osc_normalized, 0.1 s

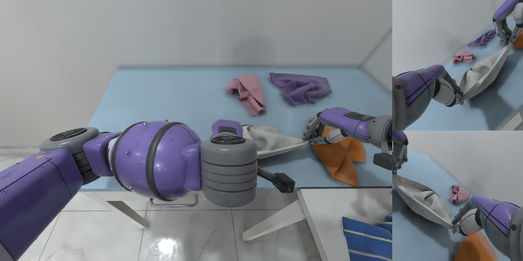R 432 -311 899, 15 5 -99, 94 31 16, 0, tips 15 42 124, 22 55 126, 3 51 124, -13 47 122. L 396 -78 901, 17 -3 -99, -97 17 -17, 0, tips 15 -37 125, 21 -51 126, 4 -50 125, -13 -47 122. Base. Head 0 52. Camera 174 0 1263, 62 0 -78, 0 -100 0

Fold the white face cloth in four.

[0.007, 0.004, 0.035, 0.007, -0.014, -0.007, 1.00, 0.000, 0.000, 0.000, 0.000, 0.000, 0.000, 0.000, 0.000, 0.000, 0.000, 0.000, 0.000, 0.013, 0.006, 0.035, 0.000, -0.014, 0.007, 1.00, 0.000, 0.000, 0.000, 0.000, 0.000, 0.000, 0.000, 0.000, 0.000, 0.000, 0.000, 0.000, 0.000, 0.000, 0.000, 0.000, 0.000]
